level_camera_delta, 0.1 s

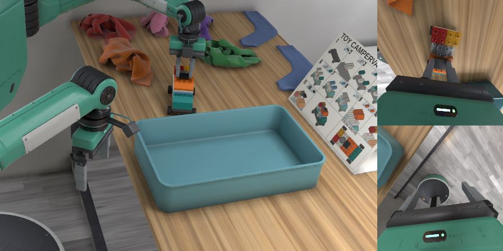R -130 799 947, 0 100 0, -28 0 -96, 110. L 77 904 1587, 0 100 -3, 100 0 2, 31. Base. Camera 1025, 6 57 82, 99 -10 0

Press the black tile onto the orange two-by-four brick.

R501500501500500500500 L502500501500500500490 B500500500
